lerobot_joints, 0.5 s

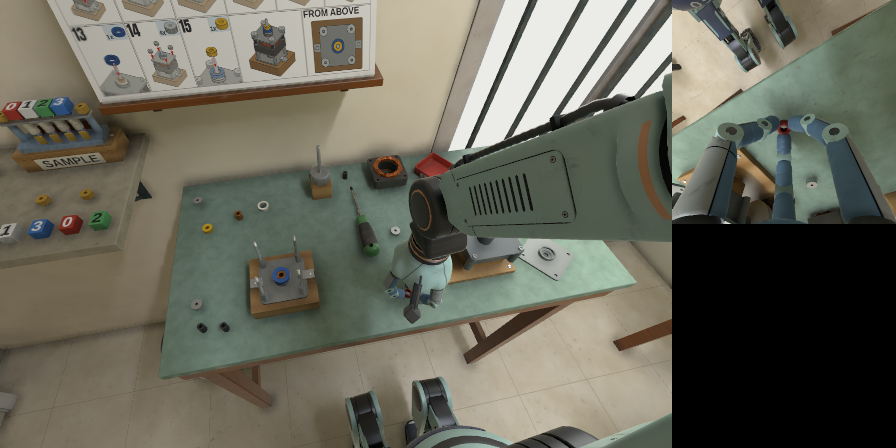R joints -4 -7 140 -1 36 -25, 257 18 36, 0 0 -100, 87 49 0, 12, tips 0 -14 147, 12 7 146, -12 7 146. Torso joints 150. Base. Camera 54 196 571, 57 -12 -81, -20 -98 0
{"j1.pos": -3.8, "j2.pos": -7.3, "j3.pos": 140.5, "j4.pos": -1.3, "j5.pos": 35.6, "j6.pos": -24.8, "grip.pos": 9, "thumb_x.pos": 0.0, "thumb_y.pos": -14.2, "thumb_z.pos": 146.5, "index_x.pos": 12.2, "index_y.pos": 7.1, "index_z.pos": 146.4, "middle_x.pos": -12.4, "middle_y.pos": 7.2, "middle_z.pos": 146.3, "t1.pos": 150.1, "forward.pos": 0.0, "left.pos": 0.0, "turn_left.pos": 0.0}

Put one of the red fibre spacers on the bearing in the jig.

{"j1.pos": -13.1, "j2.pos": -10.9, "j3.pos": 133.2, "j4.pos": -4.1, "j5.pos": 47.2, "j6.pos": -13.9, "grip.pos": 0, "thumb_x.pos": 0.0, "thumb_y.pos": -11.6, "thumb_z.pos": 145.3, "index_x.pos": 9.5, "index_y.pos": 5.4, "index_z.pos": 145.1, "middle_x.pos": -9.8, "middle_y.pos": 5.5, "middle_z.pos": 145.0, "t1.pos": 150.1, "forward.pos": 0.0, "left.pos": 0.0, "turn_left.pos": 0.0}
